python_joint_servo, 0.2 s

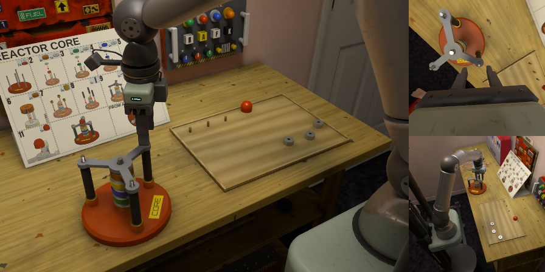R joints -24 22 26 98 -11 62 -3, 401 353 1033, 0 0 -100, 84 -55 0, 44. Torso joints 500. Base. Camera -211 582 1479, 70 -42 -58, -51 -86 1
arm.servo_j([-0.419, 0.387, 0.454, 1.706, -0.188, 1.086, -0.058])
arm.gripper.move(0.044)
torso.move(0.500)
base.move(0.000, 0.000, 0.000)

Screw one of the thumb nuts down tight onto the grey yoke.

arm.servo_j([-0.326, 0.309, 0.446, 1.844, -0.155, 1.022, -0.154])
